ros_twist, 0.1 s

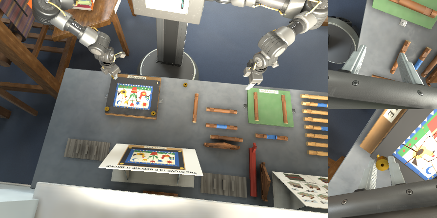R 432 -240 89, 0 0 -100, 53 85 0, 24. L 377 467 182, 0 0 -100, 98 19 0, 63. Base. Camera 976 147 1179, -35 -6 -94, -20 98 1

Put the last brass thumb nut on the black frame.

right_twist: {linear: {x: 0.006, y: -0.015, z: 0.006}, angular: {x: 0.00, y: -0.02, z: 0.10}}
right_gripper: {position: 0.014}
left_twist: {linear: {x: 0.000, y: 0.000, z: 0.000}, angular: {x: 0.00, y: 0.00, z: 0.00}}
left_gripper: {position: 0.063}
cmd_vel: {linear: {x: 0.000, y: 0.000}, angular: {z: 0.00}}
